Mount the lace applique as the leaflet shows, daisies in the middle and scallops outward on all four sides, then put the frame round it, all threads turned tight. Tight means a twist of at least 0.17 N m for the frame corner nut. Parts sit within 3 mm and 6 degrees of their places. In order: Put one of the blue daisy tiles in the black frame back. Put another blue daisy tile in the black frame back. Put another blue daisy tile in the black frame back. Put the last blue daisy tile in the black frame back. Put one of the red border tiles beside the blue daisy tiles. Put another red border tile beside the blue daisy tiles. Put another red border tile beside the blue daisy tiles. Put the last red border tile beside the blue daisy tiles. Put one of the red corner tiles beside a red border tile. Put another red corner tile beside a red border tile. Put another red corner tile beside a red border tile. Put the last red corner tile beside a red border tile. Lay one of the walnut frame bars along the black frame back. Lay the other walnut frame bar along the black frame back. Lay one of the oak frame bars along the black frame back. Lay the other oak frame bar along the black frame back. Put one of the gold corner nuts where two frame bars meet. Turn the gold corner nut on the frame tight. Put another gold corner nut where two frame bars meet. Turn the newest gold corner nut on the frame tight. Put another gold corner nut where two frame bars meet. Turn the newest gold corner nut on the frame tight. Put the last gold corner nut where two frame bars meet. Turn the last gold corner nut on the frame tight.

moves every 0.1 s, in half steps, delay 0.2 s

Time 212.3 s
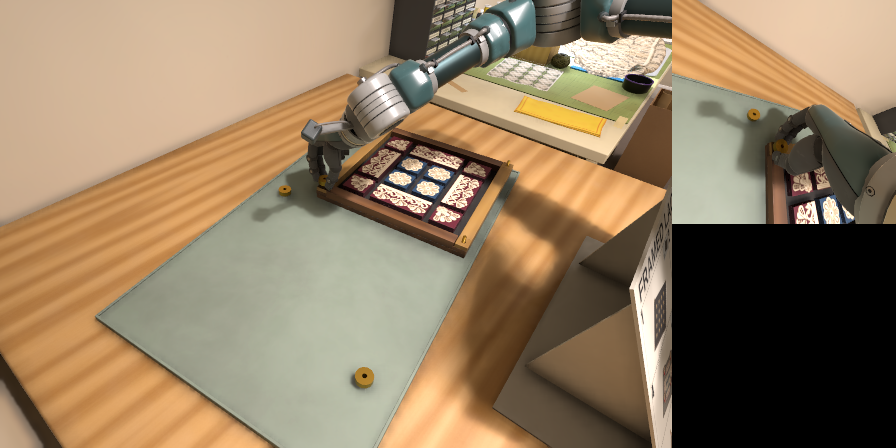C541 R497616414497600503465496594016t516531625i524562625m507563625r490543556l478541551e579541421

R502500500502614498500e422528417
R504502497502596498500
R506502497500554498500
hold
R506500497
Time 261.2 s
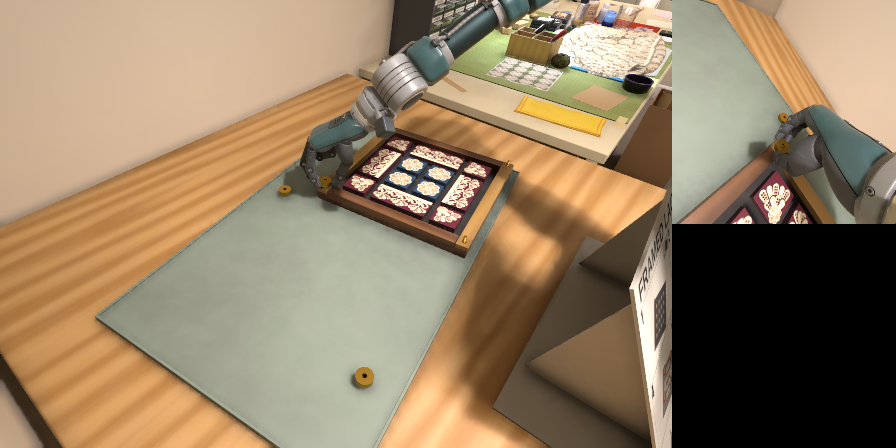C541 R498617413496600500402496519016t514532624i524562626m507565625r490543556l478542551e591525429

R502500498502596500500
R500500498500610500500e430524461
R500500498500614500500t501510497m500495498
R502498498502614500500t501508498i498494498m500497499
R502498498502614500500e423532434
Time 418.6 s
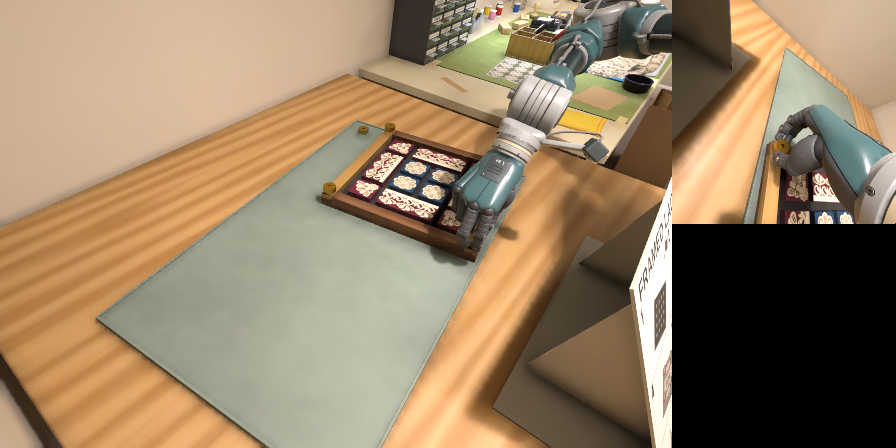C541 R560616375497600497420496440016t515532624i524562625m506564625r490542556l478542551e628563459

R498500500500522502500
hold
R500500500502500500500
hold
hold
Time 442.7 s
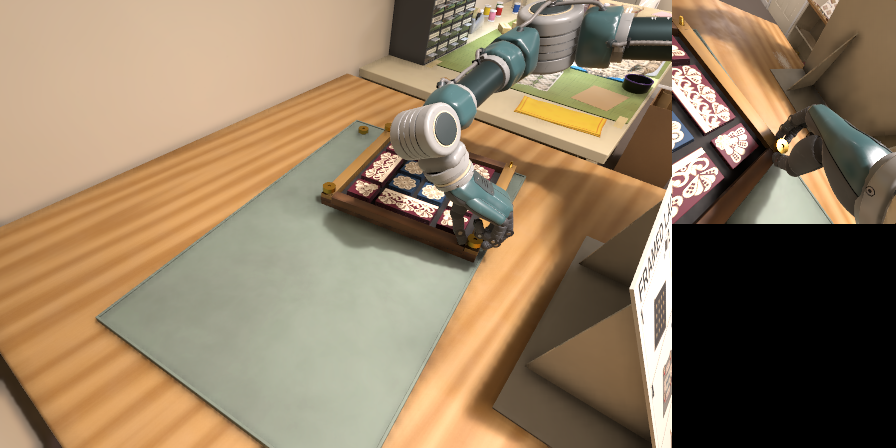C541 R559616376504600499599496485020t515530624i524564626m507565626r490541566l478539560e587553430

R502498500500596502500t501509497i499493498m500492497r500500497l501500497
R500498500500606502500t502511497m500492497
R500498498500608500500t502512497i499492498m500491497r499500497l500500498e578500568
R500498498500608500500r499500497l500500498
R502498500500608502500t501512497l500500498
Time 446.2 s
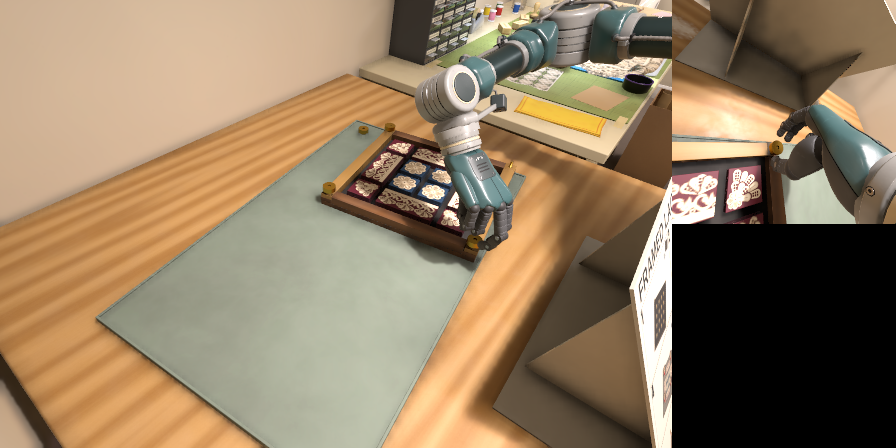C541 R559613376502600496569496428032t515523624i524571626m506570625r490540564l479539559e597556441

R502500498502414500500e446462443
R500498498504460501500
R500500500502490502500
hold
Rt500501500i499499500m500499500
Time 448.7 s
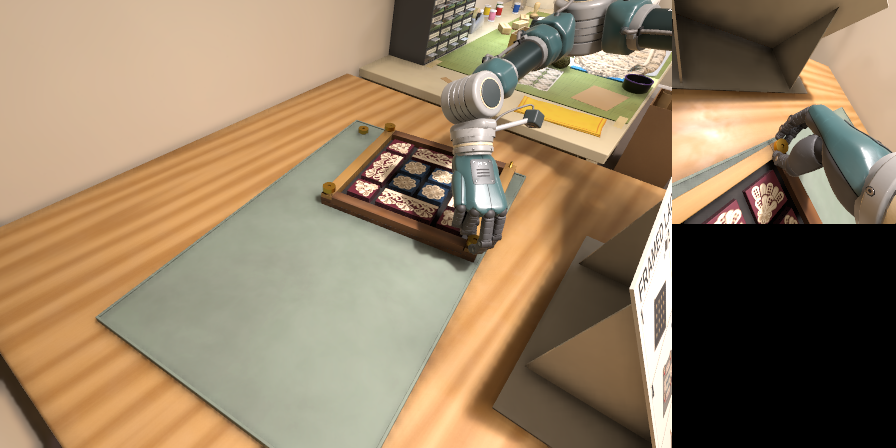C541 R560616376500600497502497400016t516532624i524563626m506564626r491540558l479540553e614553455

R502498498498570500500m499493497r500501499l500501499e532502514
R502498498498568500500e533536508
R503500496500574500500e536576499
R503500496502584502500t499512496r500502499e530604484
R502498498502576502500t500511497i499492498m501494498e517592478
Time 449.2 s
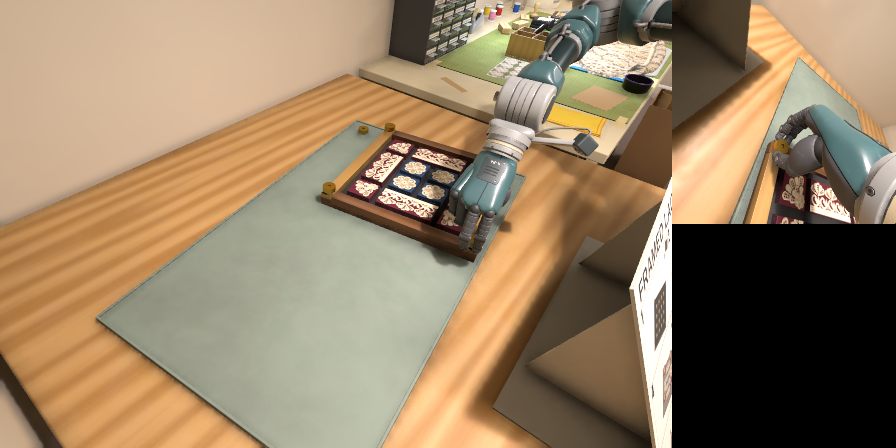C541 R560616375498600497438496422016t516531624i524563625m506563625r490541557l478541551e624552460

R500498498500544502500t500512497m501493497
hold
R502498500
Rt501513496
R502496500500496500500t500508498i499495499m500496499
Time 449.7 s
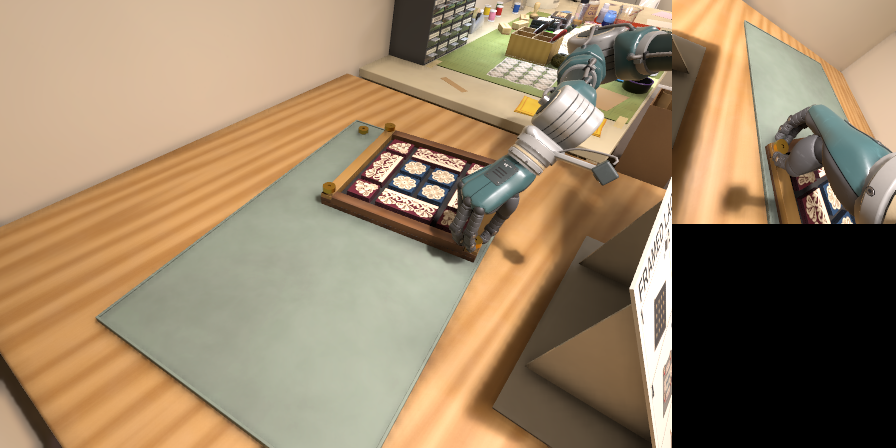C541 R560616375496600498408495461017t515531624i524562626m507563625r490543556l478542551e628569456

R500494498500488500500t500501500i500499500m500499500
R500490498502470500500t500499500i500500499m500500499
R502484500502446500500t500498500i500501500m500501500
R500482500500428500500t500498500i499502500m500502500e494438519
R498484500498422500500t500497500i499502500m500502500
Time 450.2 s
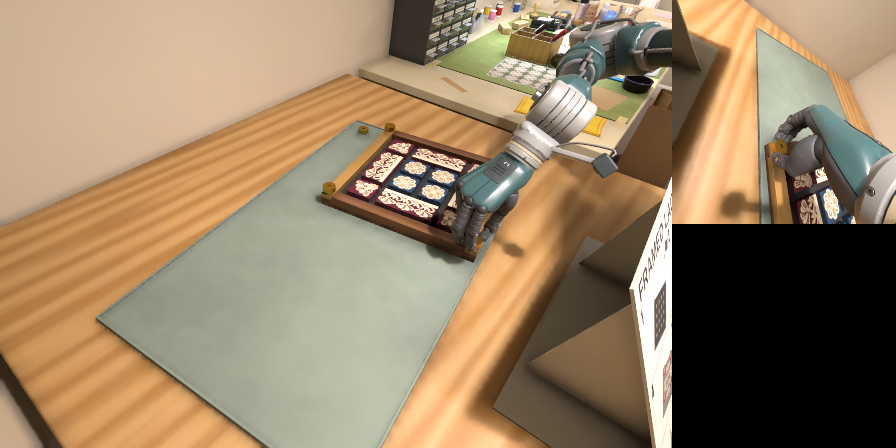C541 R560614375496600499419496442020t515530624i525564626m507566626r490543556l478542551e628564458

R498490498498422500500t500494500i500506500m500505500r500498502l500499501
R498496498498424500500i500505500r500499504l501497503
R498498498500418500500r500497505l501498505
R500500498500406500500r500499506
R499500496500398500500l500500502
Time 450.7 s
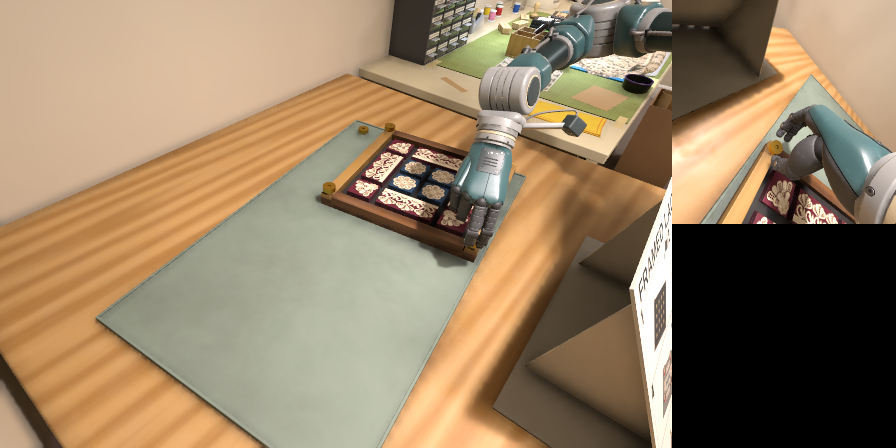C541 R559613376498600496470496405031t515524624i524570626m507570626r490541559l479539553e623557459

R499500496500390498500r500501503l500500502
R499498496500386500500r500500502e409498435
R499500496500384500500r500500502l500500502e410486429
R502500498502384500500l500500502e413476425
R502500498502384500500
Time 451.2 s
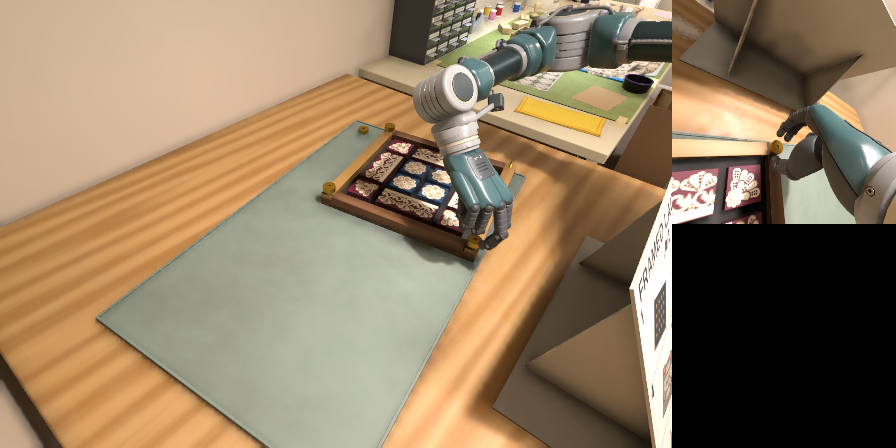C541 R559613376502600496571495429032t515523624i524570626m507571626r490540565l479539558e599558443

R500500498502398502500e437464434
R500500498502442502500
hold
R502502502502498500500
hold
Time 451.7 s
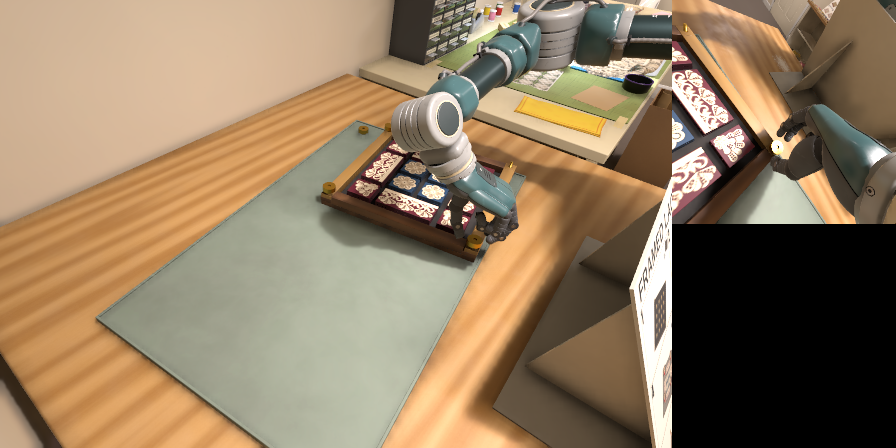C541 R559613376504600499599496490032t515523624i524570626m507571626r490540566l478539559e587552430

R501504496t500504500i500494499m500495499
R501516496t500505500i500493499m500494499e497502496
R504524497i500494500m500494500
R502514498t500504500i500496500m500495500
R500504498t500504500i500495500m500501500
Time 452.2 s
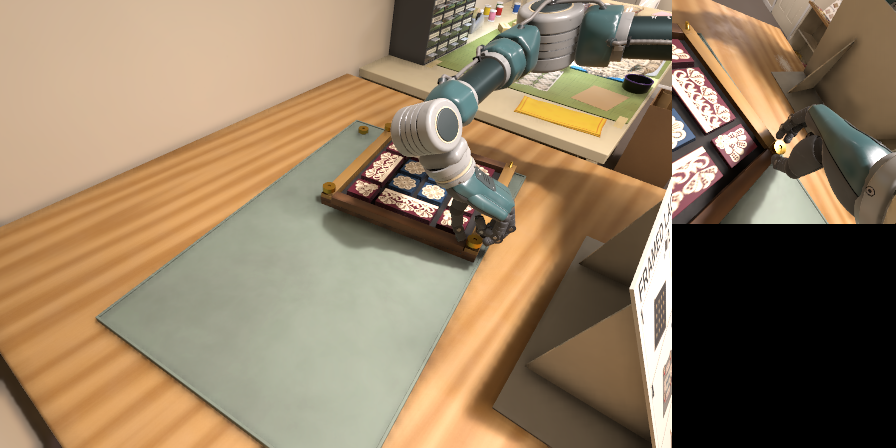C541 R559616376504600500599496490022t515528624i524564625m507566625r490540566l478539559e587553430

R500500498t500504500i500495500
Rt499504500i499500500
R502500498500506500500t500503499i499497499m499496499
R502500498500516500500t501508497i498494498m499493498r500500498l501500498
R502500498500534500500t501513496i498491497m499491497r500500497
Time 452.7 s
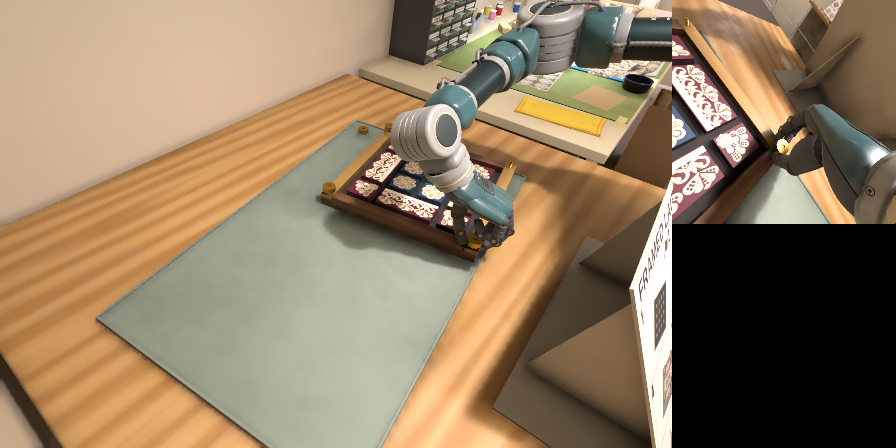C541 R559616376504600500599496488018t515531625i524562626m507566625r490540566l478539559e587553430

R500498498500552500500t501510497i499493498m500494498l501501497
R500498498500578500500t501508498i499494498r500500497e543508549
R500498498500598502500t501510497i499493498r500500497l500500498
R502498500500608502500t501511497m500493498l500500498e574500573
R500498500500610500500t501512496i498492497r500500497l500500498
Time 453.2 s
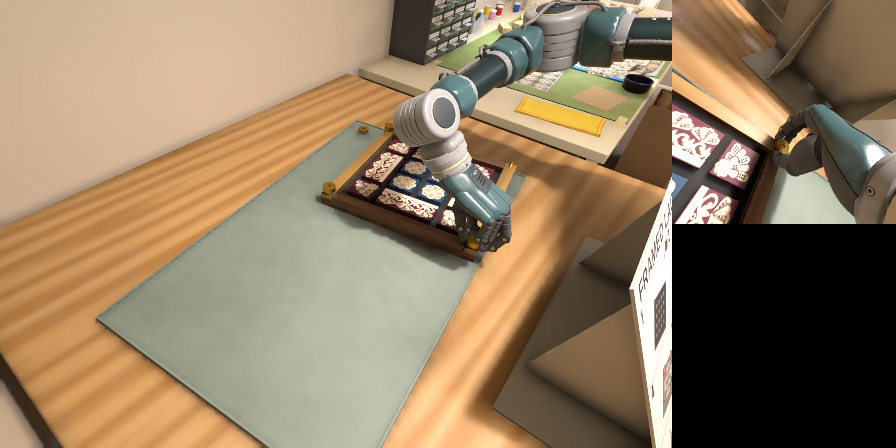C541 R559617376503600498577496436016t516532624i524561626m506565625r491540561l479540556e596555441

R500498498500610500500l500501498
R500498498500606502500m499492497r499501497l500501498e580488556
R500498500500596502500l500501498
R498498500500588502500
R498498500500582502500r500501499l500501499
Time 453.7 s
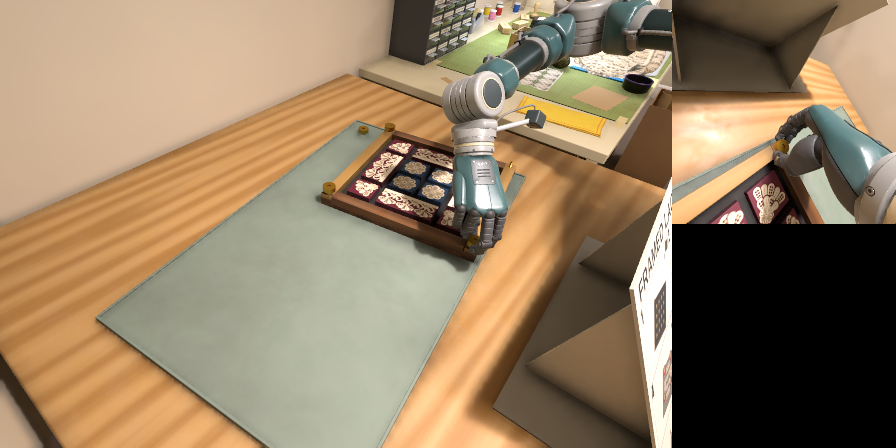C541 R560617376501600497500497400016t516532624i524561625m506565625r490541558l479541553e613554454

R500498500500578502500e539500517
R502498498500574502500t499511497r500501499e540538509
R502498498500576502500e540574499
R502500498502584502500t499509497m500494498r500501499e532598484
R502498498502580502500t499507498i499494498m500495498
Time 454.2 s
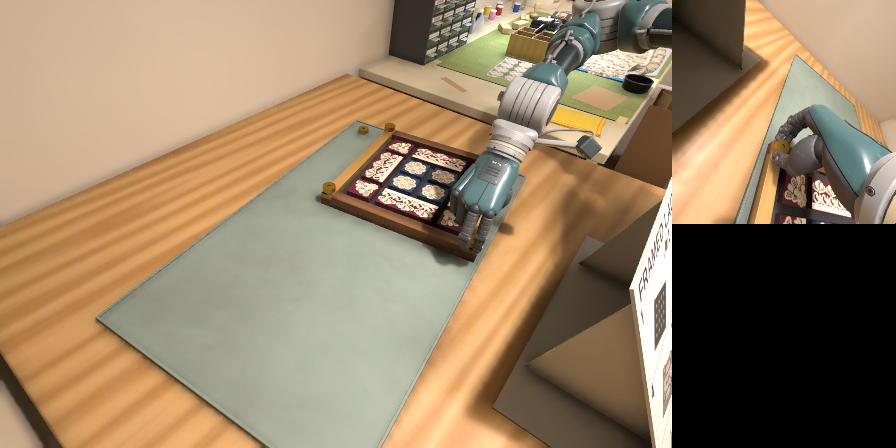C541 R560616375498600497434496425016t516532624i524561625m506565625r490542556l478542551e624555460

R500498500500548502500t499508498i499493498
Rt500510497m500493498
Rt500512497i499492498
Rm500493497
R500498500502498500500t500508498i499495498m500495498
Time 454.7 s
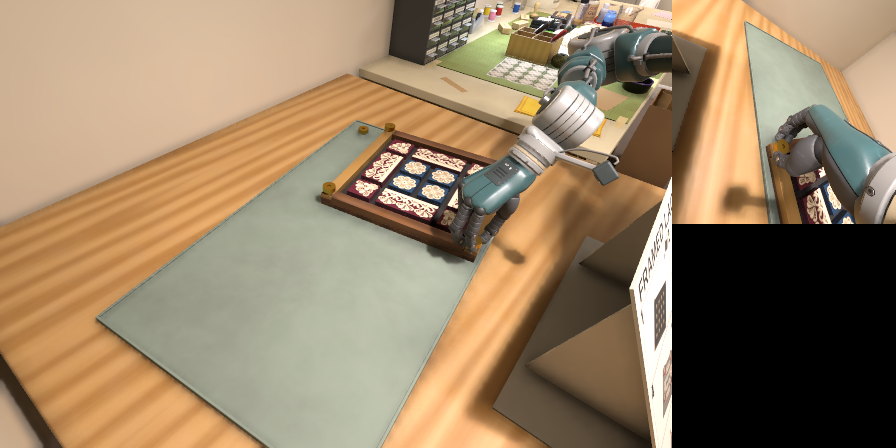C541 R560616375496600498408495461016t515532624i525561626m507565626r490543556l478542551e628570456

R500494500502488500500t500502499i499499499m500499499
R500490502502472500500t500499500i500501500m500501500
R500484502500448500500t500498500i500501500m500501500
R500482502500428500500t500498500i500501500m500502500e496442519
R498484500500422500500t500497500i499501500m500503500
R498490500500420500500t500495500i499507499m500505500r500499502l500499501
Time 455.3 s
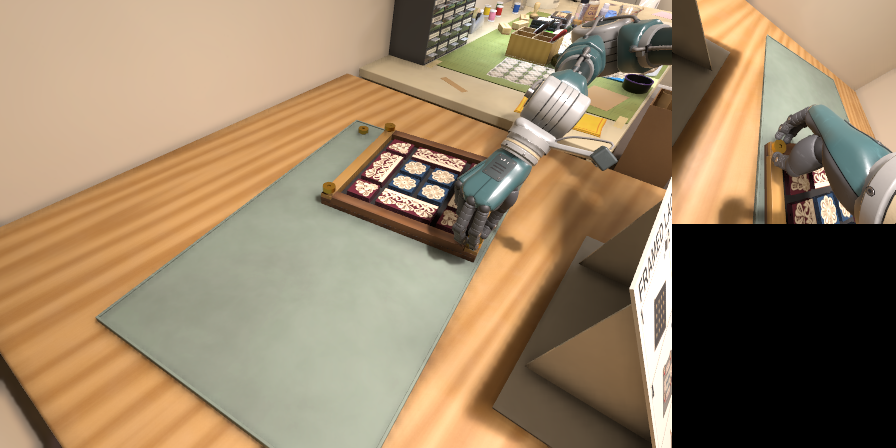C541 R560614376497600498427496432021t515530624i525564626m507567626r490543556l478542551e628562459

R498496498498420500500t500495500m500503500r500497503l500500503
R498498498498416500500i500504500r500498506l500499504
R497498496500406500500t500498500r500499504
R497498496500398500500l501498504
R499498496500394500500r500500502e418506448
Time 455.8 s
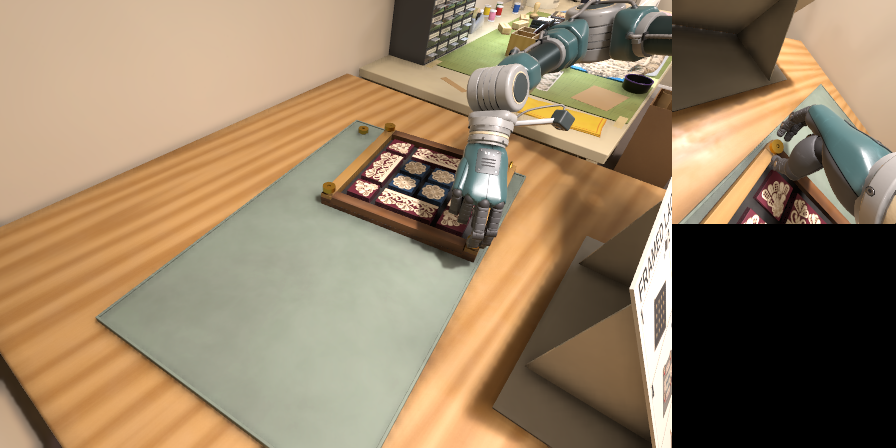C541 R559613376499600497495496400031t515524624i524570625m507571626r490540561l478541555e618559456

R500498498500390500500r500500502l501499503
R499500496500388500500r500500502e410488431
R499500496502410498500r500500502e428480441
R502498498502452500500r500500502l500500501
R502500502
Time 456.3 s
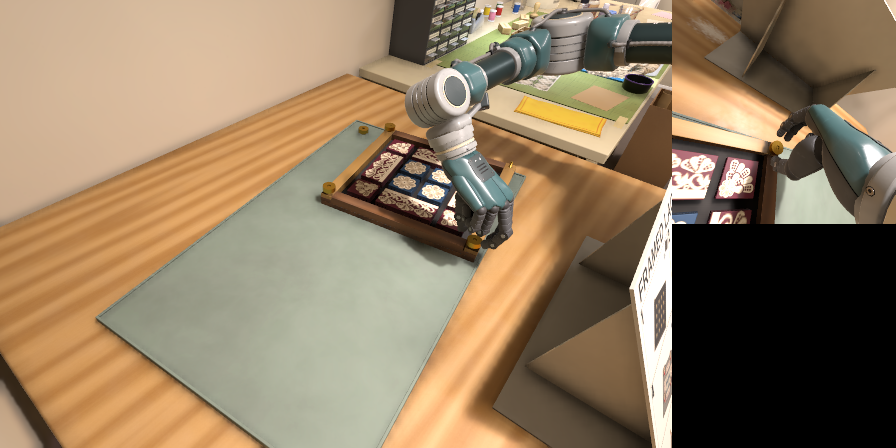C541 R559613376503600497578495438032t515524624i524570626m507571626r490540564l479539559e597558440

hold
hold
hold
R501514496502500500500t500502500i500497500m500497500
R502526498t500504500i500494500m500494500
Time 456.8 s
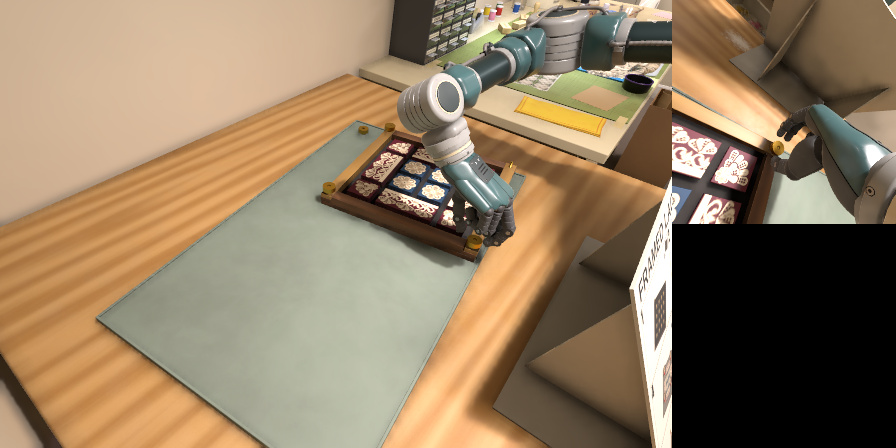C541 R559613376503600497582496443032t515524624i524570626m507571626r490540566l479539560e596558439

R502520498t500504500
Rt500504500i500494500m500494500
Rt500504500i500494499m500500499
Ri499499499
Rt500504500
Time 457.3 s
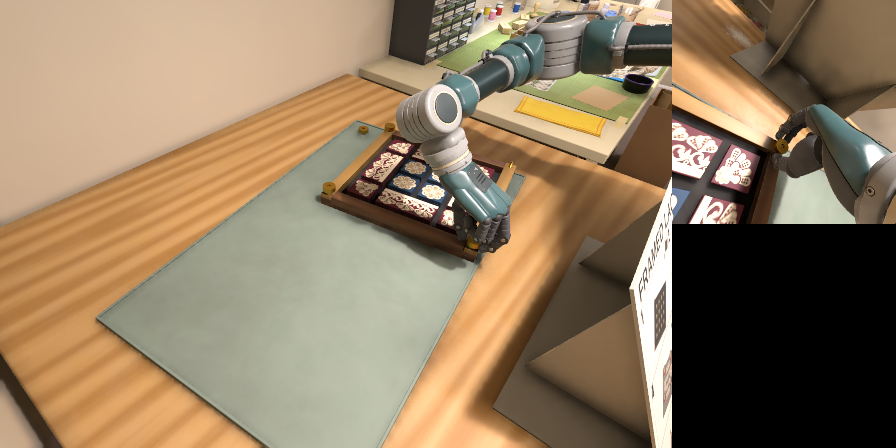C541 R559616376503600498582496443020t515529624i525563626m507566626r490540566l479539560e596560439

Rt500501500i499497500m499497500
R500500498t501506498i499493499m499494499r500501499l500500498
Rt501508497i499492498m500493498r500500497l501500497
R500500498500502500500
R500500498500506500500t501509498i499493498m500494498r500500497l501501497
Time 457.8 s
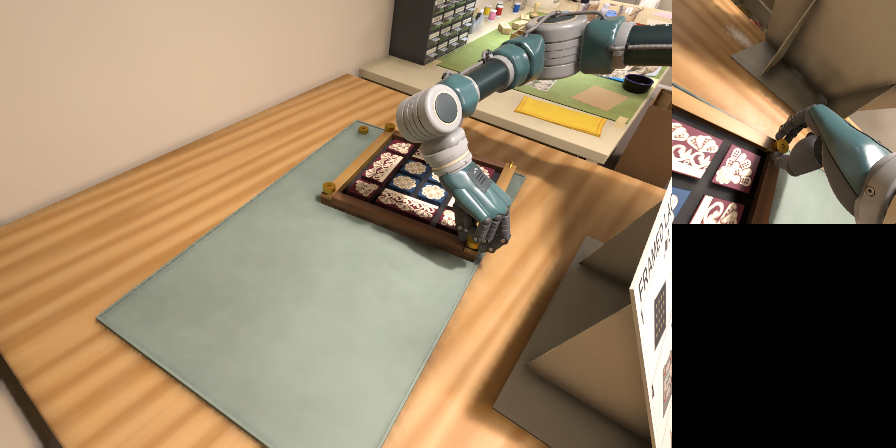C541 R559616376503600498582496443018t515531624i524563626m506565625r490540565l479539559e596560439

R500500500500512500500t501511497i499492498r500500497
R500500500500520500500m499493498r500500497l500500498
R500500498500546502500r500500497l500500498e532498532
R502498498500574502500m500493497l500500498
R502498500500588500500i498492497r500501497l500501498
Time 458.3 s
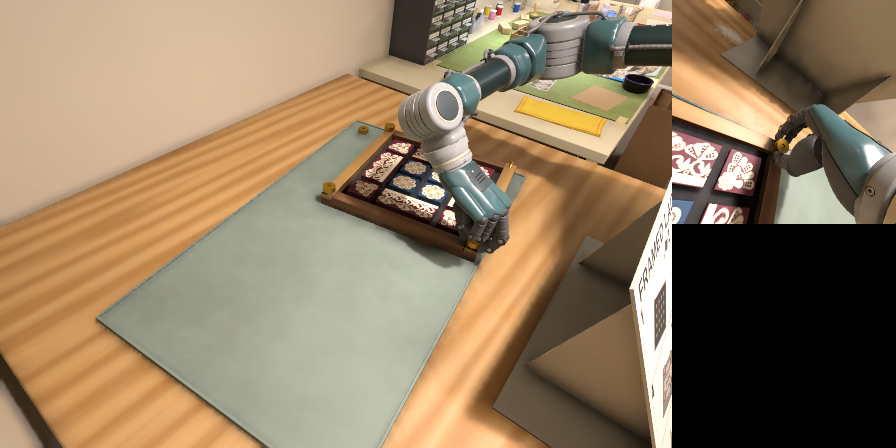C541 R559617376503600497570496429016t515532624i525562626m506565625r490540560l479540554e599560442

R500498498500584500500
R500498498500554500500
Rr499501499l500501499
hold
hold
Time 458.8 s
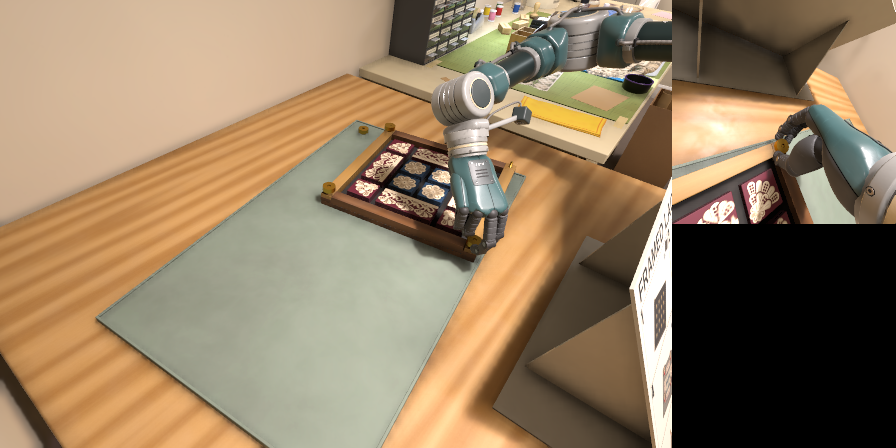C541 R560617376502600496522496403016t515532624i525562625m506565625r490541557l479541552e612561452

R499498496500522502500t502514495i497490497m500492497r500501500e516492512
R499498496500544502500t503525490i496485494m499487494
R499498496500554502500t503530486i496482493m499485493r500501500
R499498496500554502500t503530487i497481493
R499496496500554502500m500486494r500501499
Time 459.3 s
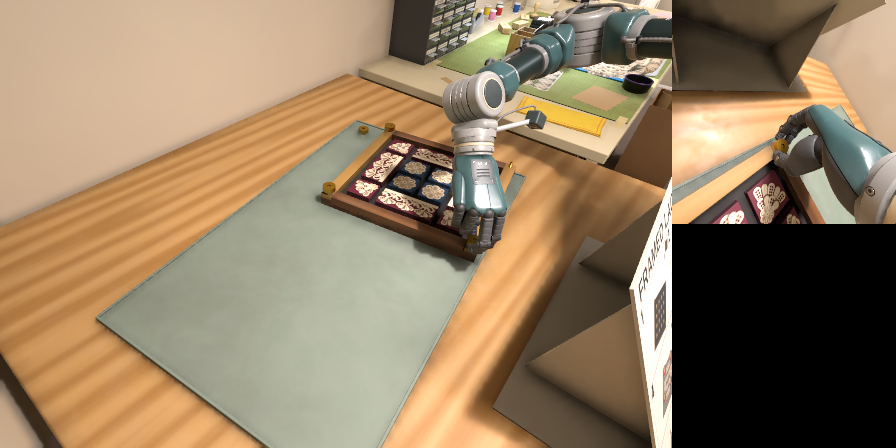C541 R560617376500600496497496400014t516533623i524562625m505563624r490542557l478542551e617559455

R499498496500554500500
R500498498500554500500t502527488i496484494m500488495e526488515
R500498498500554502500t502529487
R501498496500552502500t502530486i496483493m500487494
R499498496500548502500
